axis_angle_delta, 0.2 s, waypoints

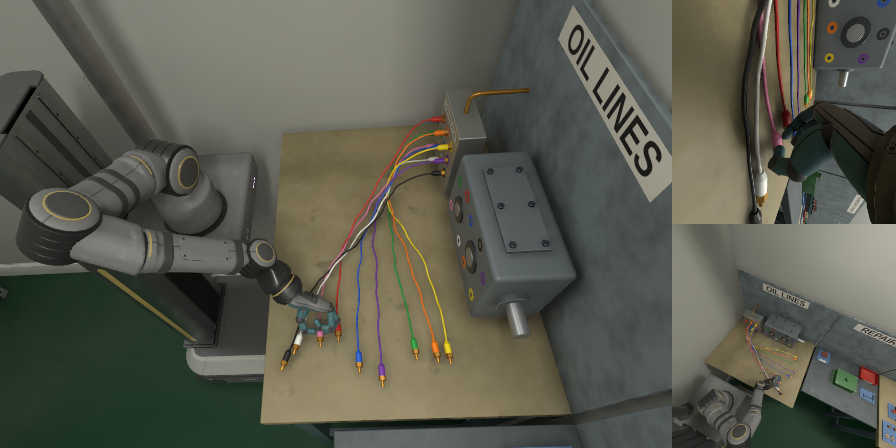R 348 -279 9, 2 -64 -77, 100 4 0, 5, tips 15 26 90, 15 52 91, 5 36 62. Base. Camera 431 -516 810, -5 54 -84, 100 -1 -7

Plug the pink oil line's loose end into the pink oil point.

position: 0.0 0.0 -1.0; rotation: 0.02 0.07 1.00 0.1; gripper: 0.6; thumb: -0.1 -0.1 0.0; index: -0.1 0.1 -0.1; middle: 0.0 0.0 0.0
base: 0.0 0.0 0.0
